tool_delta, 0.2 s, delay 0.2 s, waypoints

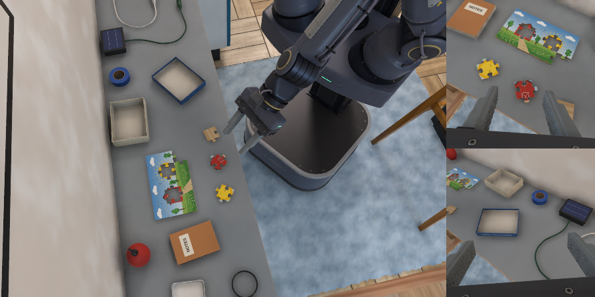R -78 651 818, -50 59 -63, -79 -2 62, 110. L 21 769 374, -56 74 -37, -59 -4 80, 53. Camera 1680, -1 91 41, 100 1 0

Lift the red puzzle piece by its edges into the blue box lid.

R500500500500500500500 L476522534518497487500
